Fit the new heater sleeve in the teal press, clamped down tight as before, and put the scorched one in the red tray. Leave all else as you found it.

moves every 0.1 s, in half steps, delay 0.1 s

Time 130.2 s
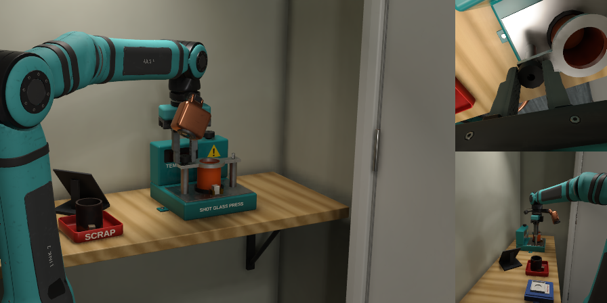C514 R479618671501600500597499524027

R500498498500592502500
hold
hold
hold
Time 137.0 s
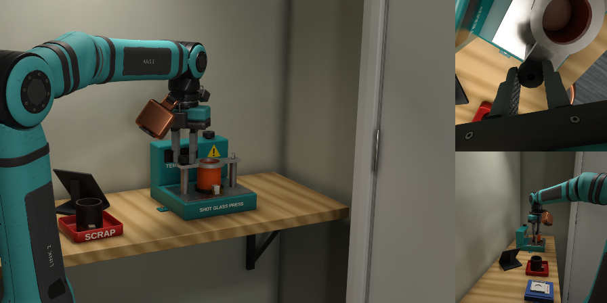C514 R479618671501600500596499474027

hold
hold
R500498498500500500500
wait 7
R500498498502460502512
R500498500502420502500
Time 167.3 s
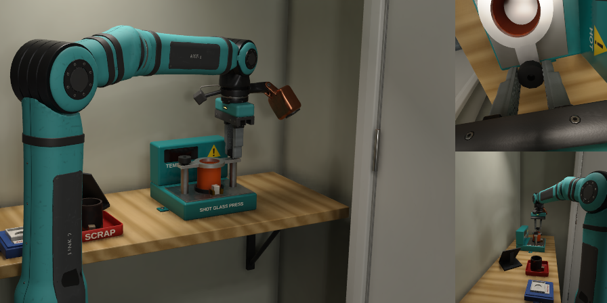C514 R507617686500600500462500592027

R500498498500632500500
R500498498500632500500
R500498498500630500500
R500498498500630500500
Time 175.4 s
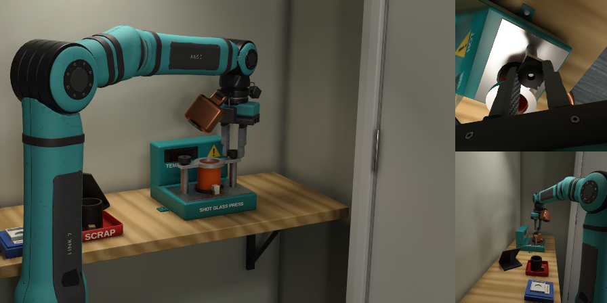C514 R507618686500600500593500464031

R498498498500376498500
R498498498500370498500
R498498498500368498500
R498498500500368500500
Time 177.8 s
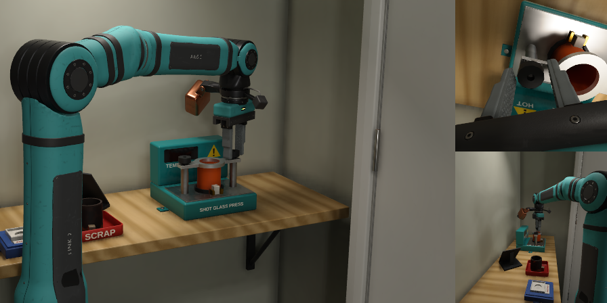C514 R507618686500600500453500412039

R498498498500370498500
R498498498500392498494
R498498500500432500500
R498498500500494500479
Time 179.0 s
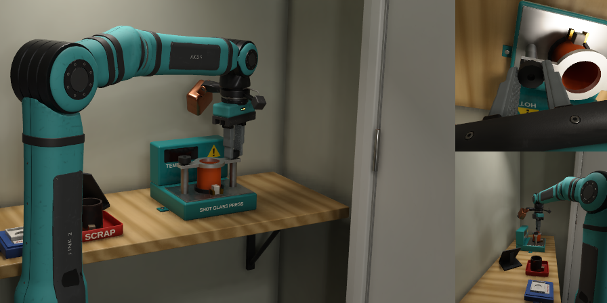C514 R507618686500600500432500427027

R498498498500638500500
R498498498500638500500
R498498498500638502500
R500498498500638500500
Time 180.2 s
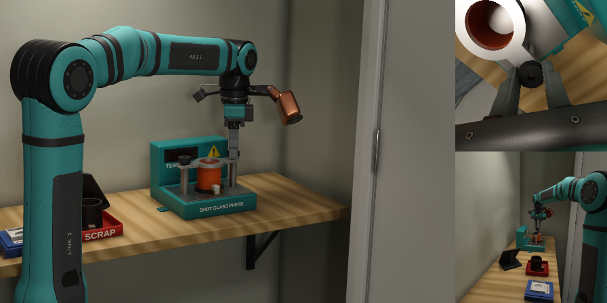C514 R507618686500600500509500600027

R500498498500638500500
R500498498500638500500
R500498498500638502500
R500498498500622502500
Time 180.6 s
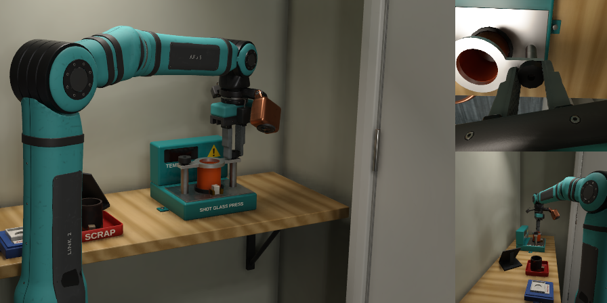C514 R507618686500600501579499561027

R500498498500594502500
R500498498500568502500
R498498498500552502500
R498498498500548502500
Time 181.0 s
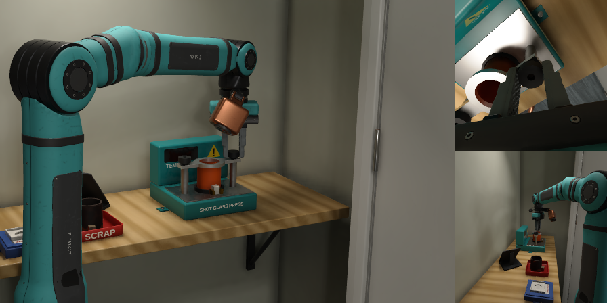C514 R507618686501600500600499504027

R498498498500548502500
R498498498500540502500
hold
hold
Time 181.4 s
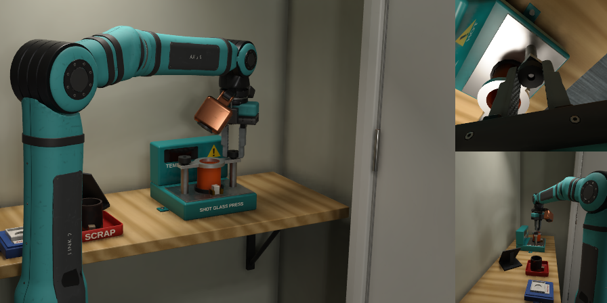C514 R507618686501600500597499477027

hold
hold
R500498498500504500523
hold
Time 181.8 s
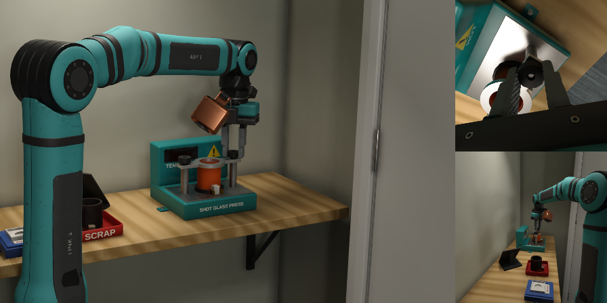C514 R507618686500600500596500474027

R498498498500502500500
R498498498
hold
hold
R500488500502496496500
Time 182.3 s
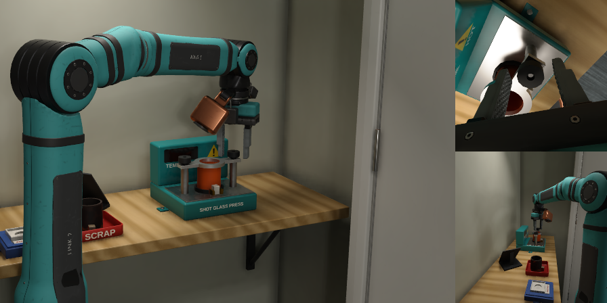C514 R507618686500600500596500473050

R500478500506492492500
R500464498513486484500
R498456494517482479504
R494450488519478475500
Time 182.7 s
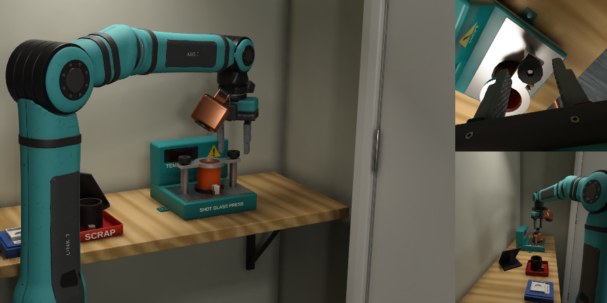C514 R508615686505600505597496478050

R489450482521476473505
R483454475523474471500
R477458469523474471505
R473460463523474471500
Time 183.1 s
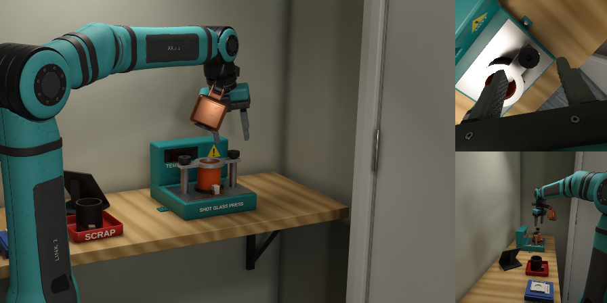C514 R506607683520596518598482491064

R473460463521476471505
R473460461521476471500
R473460461521476471505
R473462461523474473500
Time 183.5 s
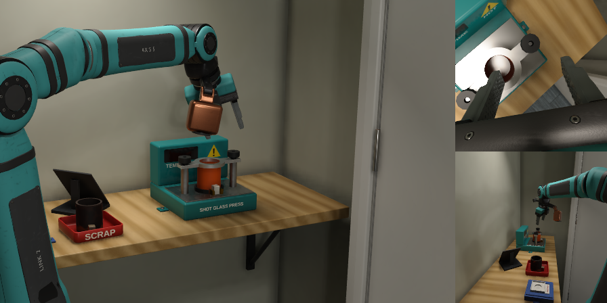C514 R502600677532589534594466502074

R471462461523474473504
R473462463521476473500
R473464467519478475500
R479470473515482481500
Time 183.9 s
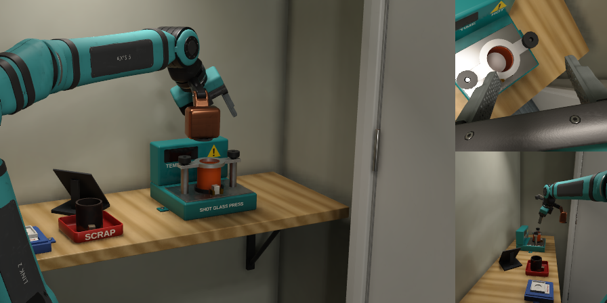C514 R497594671539577550586450510078

R487478480510488486500
R492488488506494492500
R498494494504498496503
hold
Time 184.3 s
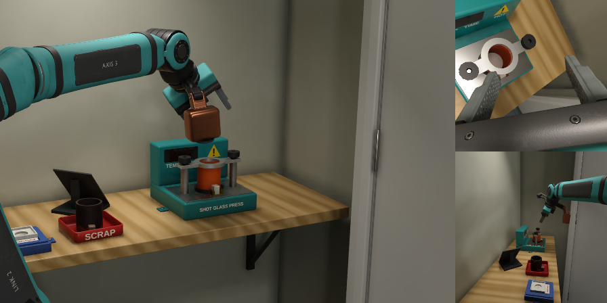C514 R495591668541571558581443513079

R500498498500500500500
hold
hold
hold
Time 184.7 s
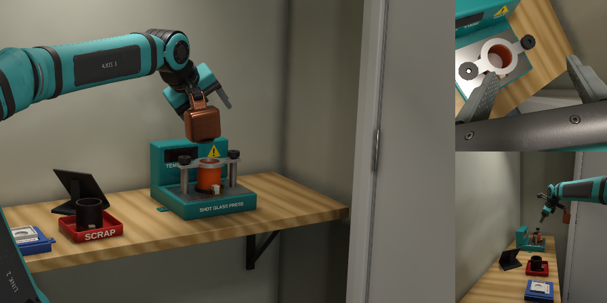C514 R495591668541571558581442513081

hold
hold
hold
hold
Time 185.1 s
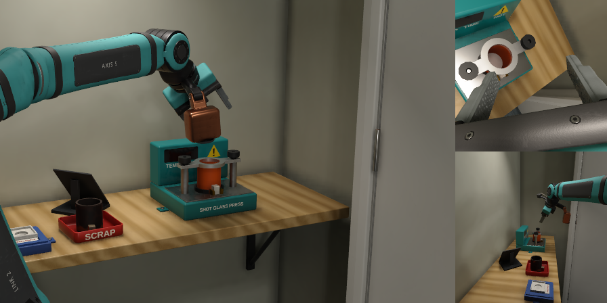C514 R495591668541571558581443513081

done
